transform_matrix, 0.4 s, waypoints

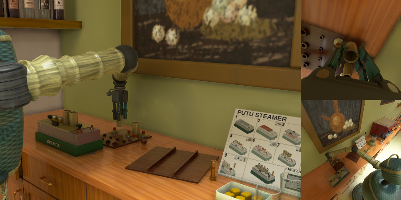R 875 208 94, -1 0 -100, 100 2 -1, 36. Base. Camera -324 -1175 536, 71 68 -19, 69 -72 1
matrix: -0.020 1.000 -0.006 0.875 1.000 0.020 0.004 0.208 0.004 -0.006 -1.000 0.094; gripper: 0.036
base: 0.000 0.000 0.000

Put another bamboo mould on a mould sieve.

matrix: -0.021 1.000 -0.009 0.739 1.000 0.021 0.003 0.249 0.003 -0.009 -1.000 0.164; gripper: 0.032
